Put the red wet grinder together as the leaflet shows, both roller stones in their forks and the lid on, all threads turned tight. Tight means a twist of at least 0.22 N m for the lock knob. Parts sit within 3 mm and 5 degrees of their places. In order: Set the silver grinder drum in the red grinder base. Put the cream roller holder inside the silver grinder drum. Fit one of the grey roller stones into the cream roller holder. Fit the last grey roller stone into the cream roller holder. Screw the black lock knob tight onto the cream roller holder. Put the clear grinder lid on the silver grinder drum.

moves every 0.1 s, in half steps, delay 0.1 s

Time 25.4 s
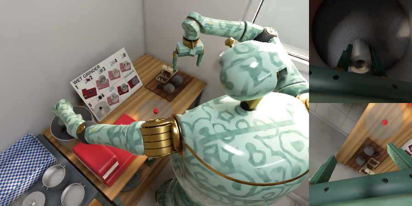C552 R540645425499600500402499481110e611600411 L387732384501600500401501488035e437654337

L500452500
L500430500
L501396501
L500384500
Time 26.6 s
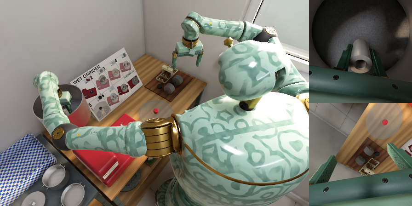C552 R539645425500600500402500481110e610600411 L389683383501600499401501488035e427635323

L586440482501500501500
R506498497 L597458479
L603470480
L602476478501500499500
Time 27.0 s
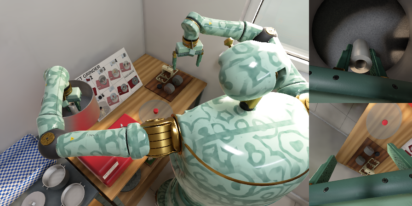C552 R539645425500600500402500481110e610600411 L406675380499600499401499487035e425625312

L602478478
L603478477
L603478477
L602480478501500499500
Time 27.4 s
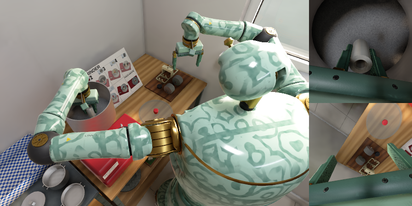C552 R539645425500600500402500481110e611600411 L427674376499600499401499487035e426616304

L602482481
L599484481
L592490482
L580494484
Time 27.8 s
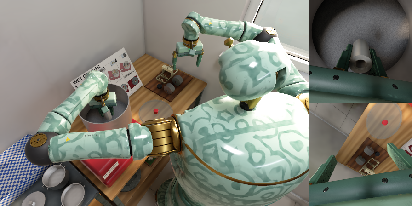C552 R539645425499600500402500481110e611600411 L447674373500600500401500486035e426614303

L562498488
L543498494
L521494497
hold
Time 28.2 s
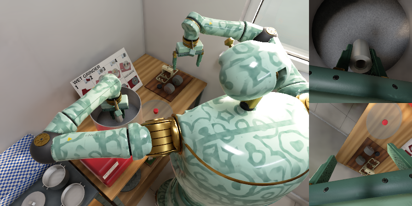C552 R539645425499600500402500481110e611600411 L458676371500600500401500487035e425618306

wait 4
L503486497
hold
hold
hold
L500502497
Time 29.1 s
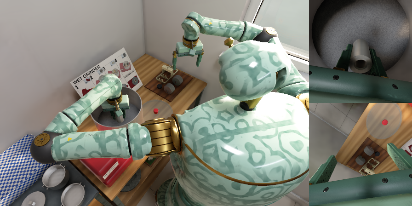C552 R539645425499600500402499481110e611600411 L459676371500600500401500487035e425619306

L500518497
L502526496
L502524496
L502522496
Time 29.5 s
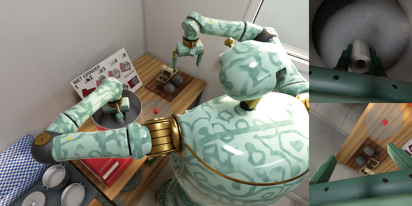C552 R539645425499600500402499481110e611600411 L458681371500600500401500487035e425620306

L502522496
L503524497
L503530497
L503544497
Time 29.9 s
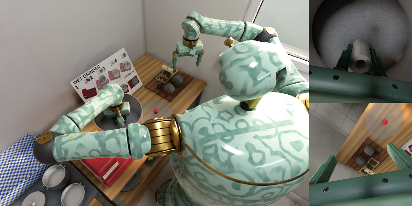C552 R539645425499600500402499481110e611600411 L458689371500600500401500487035e425622307

L503558497
L503560497
L503554497
L503536497
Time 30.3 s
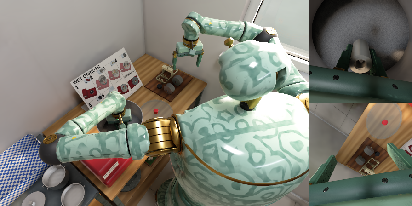C552 R539645425499600500402499481110e611600411 L458703371500600500401500487035e426629308

L503522497
L503512497
L503510497
L501500499
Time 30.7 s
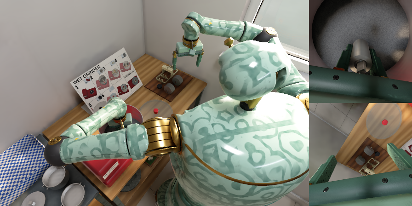C552 R539645425499600500402499481110e611600411 L458712370500600500401500487035e426634309

hold
hold
hold
L501506499501498501523
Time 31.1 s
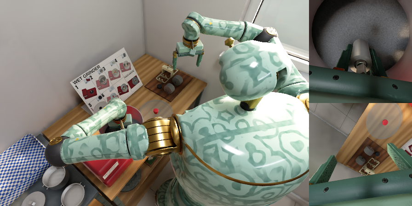C552 R540645425499600500402499481110e611600411 L458713370500600500401500487035e426634309

hold
hold
L500500497499500501500
hold
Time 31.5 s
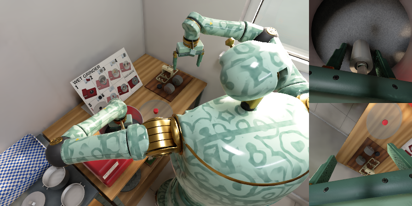C552 R540645425499600501402499481110e611600411 L458713370500600500401500486058e427634309

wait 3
L500502500
hold
hold
L500488500
L500470500
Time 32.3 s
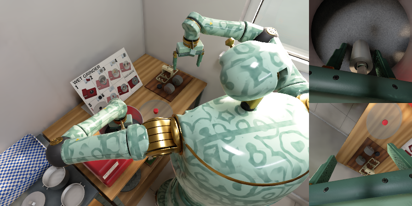C552 R540645425499600501402499481110e611600411 L458713370500600500401500486058e427635309

L500446500
L500428497
L500414497
L499410499
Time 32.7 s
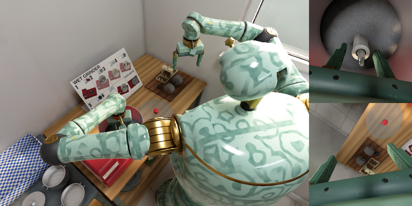C552 R540645425499600500402499481110e611600411 L458701370500600500401500486058e426629308

L500414500
L500422500
L501440499
L501460499
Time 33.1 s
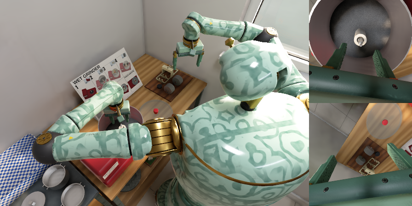C552 R540645425499600500402499481110e611600411 L458684370500600500401500486058e425620306

L500480500
hold
hold
hold
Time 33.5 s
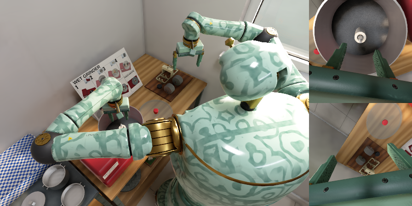C552 R540645425499600500402499481110e611600411 L458680370500600500401500486058e425619306

hold
B500500505
B500499513
B501498523
B501497532
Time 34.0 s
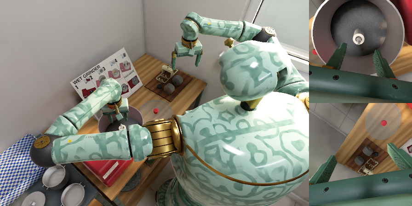C552 R537645424499600500402499479110e609600412 L457680368500600500401500484058e426619304

B501496542
B502495550
L500498497 B502494558
B502493565
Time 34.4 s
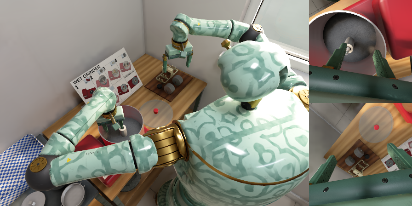C552 R525645421499600500406499467110e599600417 L453680355500600500404500471058e429619289

B503493572
B503493576
B503492580
B503492583
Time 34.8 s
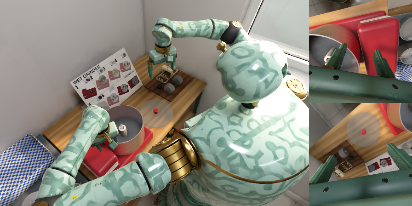C552 R507645412499600500415499448110e581600424 L450680333500600500412500452058e440619264

B503492585
B503492585
B503492584
B503492582
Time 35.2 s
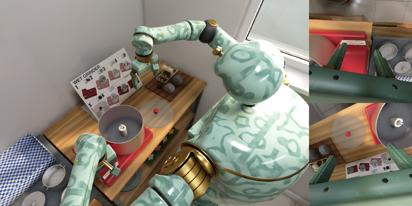C552 R488645397499600500430499429110e557600427 L452680306500600500427500432058e459619237

B503492579
B503493575
B503494569
B502494563
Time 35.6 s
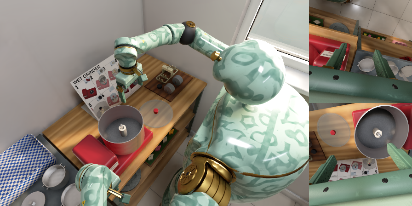C552 R474645380499600500448499415110e534600424 L460680283500600500444500417058e483619217

B502494556
B501495548
B501496539
B501497529
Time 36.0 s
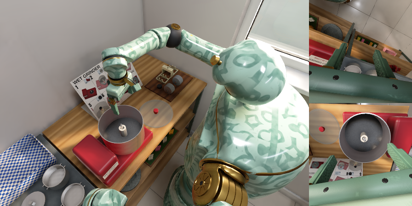C552 R468645367499600500462499408110e519600419 L468680269500600500457500410058e502619206

B501498520
B500499510
hold
hold
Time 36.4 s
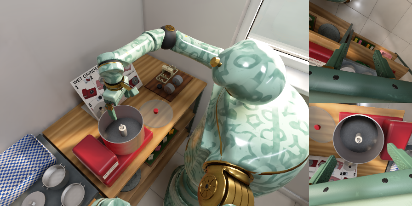C552 R466645362499600500466499406110e513600416 L471680264500600500462500408058e510619203

hold
hold
R508506517500506500500 L502492517500510500500
R518514538500514500500 L505484536500524500500
R528526564500522500500 L508476560500540500500
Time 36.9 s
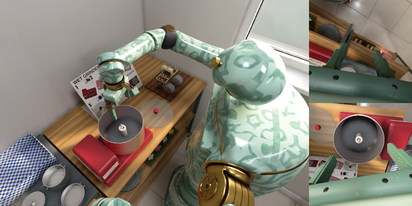C552 R466645363499600500465499406110e514601417 L471680265500600500459500409058e509620204

R536534581500530500500 L509470576500550500500
R541538593500534500500 L510466588499556501500
R543540596501534499500 L511466590499558501500
R543540596500536497500e558536577 L510466588500558500500e420512578
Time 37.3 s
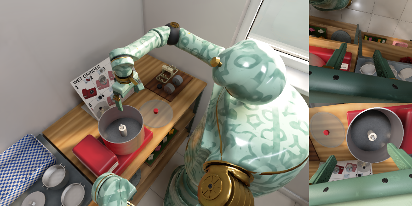C552 R473652379499600500447499415110e521605433 L473674280500600500432500427058e497636213

R543540596500536497497e563538573 L511468581500554500500e428488573
R543540596500536500500 L509474564500544500500e446478557
R543540596501536499500 L508482544500530500500e465480539
R543538596501536499500 L504490523501514499500
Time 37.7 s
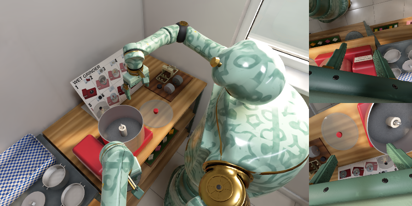C552 R481661399499600500427499432107e534613448 L475668297499600500409499458058e482635228

R545540594501534499500 L503496506501504499500
R543540593500534500500
R543540596500536500500 L500500500500500500500
R542540597501536499500
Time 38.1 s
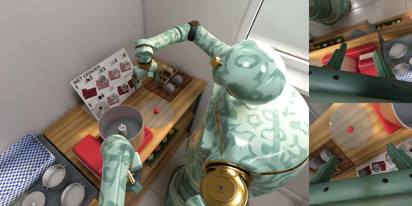C552 R490669419499600500412499452107e551618459 L475666299500600500407500464058e480634230

R543540596501536499497
R542540594501536499500 L501498499
R543540596501536499500
R543540596500534500500
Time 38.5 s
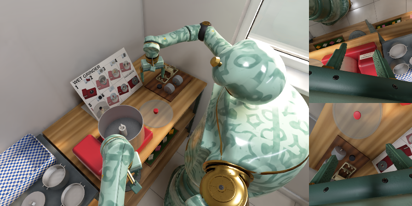C552 R498678439500600500403500477104e566622464 L475666300500600500407500464058e480634231

R543540596500534500500
R542540594501536499500
R542540594501536499500
R543540596501536501500
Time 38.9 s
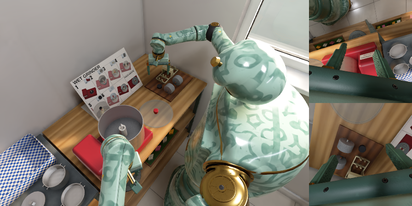C552 R507686459500600499400500502104e578624466 L475666300500600500407500464058e480634230

R543540596501536501497
R543538596501536499500
R540538596501534499500
R540540596503534500500
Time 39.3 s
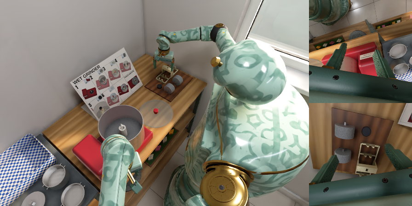C552 R516695480500600499404501528101e585626466 L475666300500600500407500464058e480634230

R540540596501536501500
R539538591501534501500
R535534584503530500500
R528526567501524499500
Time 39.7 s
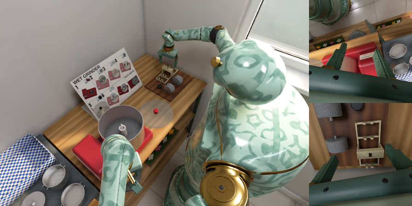C552 R524704500500600499414500551101e584628466 L475666300500600500407500464058e480634230

R519518545500518500500
R509508522
hold
R500500500503500500500
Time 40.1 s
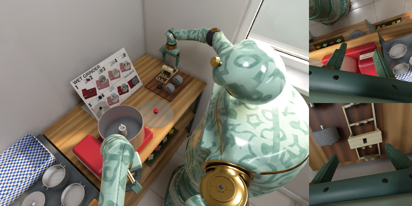C552 R528708510500600499422501562101e580631465 L475666300500600500407500464058e480634231

hold
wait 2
R499498499
hold
R496496498
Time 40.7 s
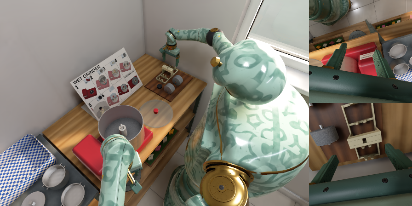C552 R528708510500600500422500562101e581631465 L475666300500600500407500464058e480634231

hold
hold
hold
R497512500
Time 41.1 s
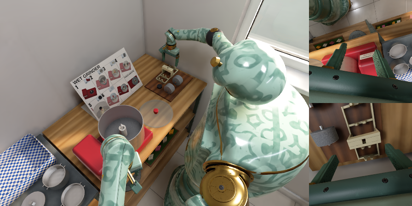C552 R528708510500600500422500562101e580631465 L475666300500600500407500464058e480634231

R490526501500498500500
R484544501500496500500
R482552500
R490552501500498500500
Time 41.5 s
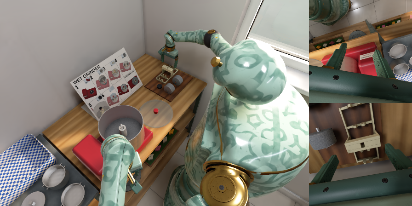C552 R526713510500600500421500561101e577634464 L475666300500600500407500464058e480634231

R497544500
R501534499
R501526499
R501514501
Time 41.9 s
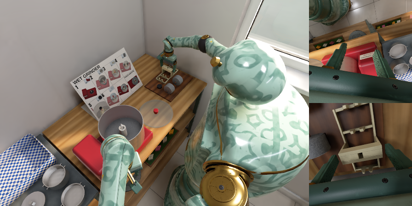C552 R524723510500600499421500561101e571640462 L475666300500600500407500464058e479634231

hold
R500500500
R500498500500500500460
R500498500500500500460
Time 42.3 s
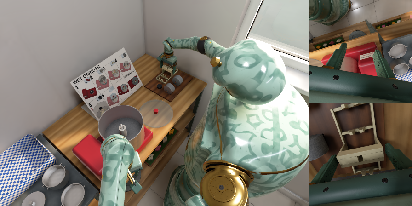C552 R524724510500600500421500561101e570641462 L475666300500600500407500464058e480634231

R500498500500500500460
R501500499500500500490
R501500499500500500490
R501500499500500500490
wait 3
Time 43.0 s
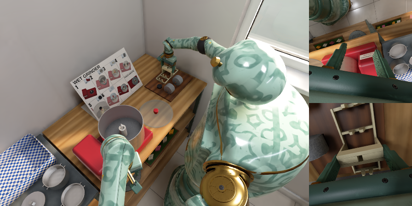C552 R524724510500600500421500561086e570641462 L475666299500600500407500464058e480634231

hold
hold
hold
R501500501
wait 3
R500482500
R500458500
R500426500
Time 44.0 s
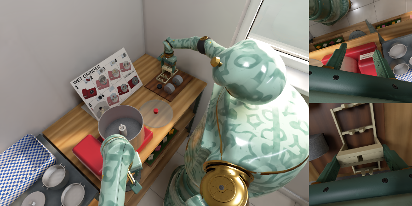C552 R524723510500600500421500561086e570640462 L475666300500600500407500464058e480634231

R499404496
R491398481
R481404461
R469422436
